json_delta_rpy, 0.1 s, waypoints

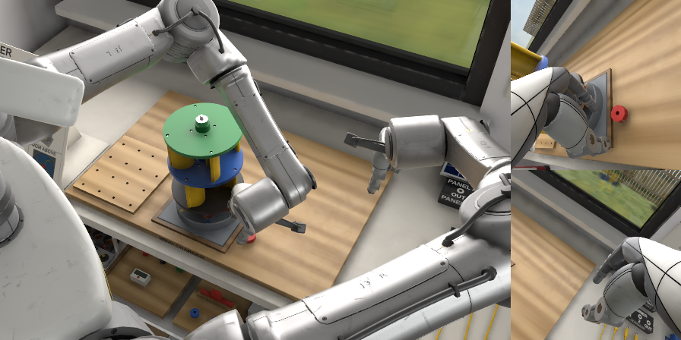R 682 23 269, -10 15 -98, 83 56 0, 23, tips 14 24 134, 16 78 136, 7 46 80, -11 43 71. L 498 188 93, -18 18 -97, -63 -78 -3, 27, tips 14 -21 134, 17 -80 136, 7 -47 80, -10 -43 71. Camera 39 -471 1086, 42 56 -72, 80 -60 0

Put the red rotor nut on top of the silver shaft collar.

{"right": {"position": {"x": -0.1, "y": 0.1, "z": -0.1}, "rotation": {"roll": -0.1, "pitch": 0.0, "yaw": 0.0}, "thumb": {"thumb_x": -0.5, "thumb_y": -0.7, "thumb_z": -0.1}, "index": {"index_x": 0.6, "index_y": 0.1, "index_z": 0.0}, "middle": {"middle_x": 0.0, "middle_y": 0.1, "middle_z": 0.2}, "ring": {"ring_x": 0.0, "ring_y": 0.2, "ring_z": -0.1}}, "left": {"position": {"x": 15.1, "y": 7.0, "z": -19.2}, "rotation": {"roll": -0.1, "pitch": -0.3, "yaw": -5.0}, "grip": 0.27, "thumb": {"thumb_x": -0.1, "thumb_y": 0.2, "thumb_z": 0.0}, "index": {"index_x": -0.1, "index_y": -0.1, "index_z": 0.0}, "middle": {"middle_x": 0.0, "middle_y": 0.0, "middle_z": 0.4}, "ring": {"ring_x": -0.1, "ring_y": 0.0, "ring_z": -0.3}}}
